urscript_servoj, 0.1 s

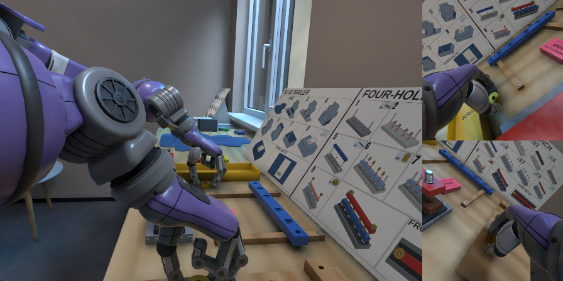R joints 77 70 -60 124 41 -62 54, 490 -247 25, 0 0 -100, 100 9 0, 25, tips 14 27 124, 24 67 125, 6 67 124, -10 43 56. L joints 96 44 -78 110 37 -70 63, 556 117 17, 0 0 -100, -99 12 0, 26, tips 14 -26 124, 23 -67 126, 6 -67 125, -10 -43 55. Torso joints 326. Base. Camera 448 -521 247, 18 97 -19, 98 -18 4
servoj([1.3487, 1.2193, -1.0499, 2.1666, 0.7165, -1.0837, 0.9456]) # right
rq_move(188) # right
set_thumb([0.014, 0.027, 0.124]) # right
set_index([0.024, 0.067, 0.125]) # right
set_middle([0.006, 0.067, 0.124]) # right
set_ring([-0.010, 0.043, 0.056]) # right
servoj([1.6750, 0.7729, -1.3621, 1.9190, 0.6485, -1.2300, 1.0991]) # left
rq_move(187) # left
set_thumb([0.014, -0.026, 0.124]) # left
set_index([0.023, -0.067, 0.126]) # left
set_middle([0.006, -0.067, 0.125]) # left
set_ring([-0.010, -0.043, 0.055]) # left
set_torso([0.326])
set_base([0.000, 0.000, 0.0000])

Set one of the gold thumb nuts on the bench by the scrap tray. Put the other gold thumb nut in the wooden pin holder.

rq_move(161) # right
set_thumb([0.014, 0.021, 0.124]) # right
set_index([0.024, 0.072, 0.125]) # right
set_middle([0.006, 0.072, 0.124]) # right
set_ring([-0.010, 0.042, 0.060]) # right
rq_move(159) # left
set_thumb([0.014, -0.021, 0.124]) # left
set_index([0.023, -0.072, 0.125]) # left
set_middle([0.006, -0.073, 0.125]) # left
set_ring([-0.010, -0.041, 0.060]) # left
set_base([0.000, 0.000, 0.0001])
